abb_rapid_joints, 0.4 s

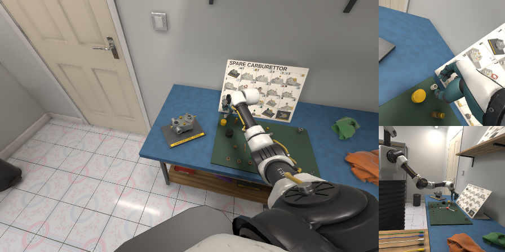R joints 28 33 65 32 -55 -5, 560 -517 61, 5 -1 -100, 98 -17 5, 29, tips 15 25 124, 23 69 125, 6 69 125, -10 40 66, -21 39 60. Torso joints 395. Base. Head -26 49. Camera 68 -39 694, 58 -28 -76, -43 -90 0
MoveAbsJ [27.8,33.2,64.6,32.0,-55.5,-4.7], vmax, fine, tool0;
g_MoveTo 29.3;
Set_thumb [15.1,24.8,123.9];
Set_index [23.3,69.2,125.2];
Set_middle [6.3,68.9,124.9];
Set_ring [-9.9,40.4,66.2];
Set_little [-21.4,38.6,59.5];
Set_torso [394.9];
Set_base [0.0,0.0,0.0];
Set_head [-25.7,48.8];

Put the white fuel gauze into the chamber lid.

MoveAbsJ [28.0,33.0,63.9,31.9,-55.0,-4.9], vmax, fine, tool0;
g_MoveTo 29.6;
Set_thumb [15.3,24.4,124.0];
Set_index [23.3,69.3,125.2];
Set_middle [6.3,69.0,124.8];
Set_ring [-10.0,40.8,66.2];
Set_little [-21.2,38.5,59.1];
Set_head [-25.6,48.7];
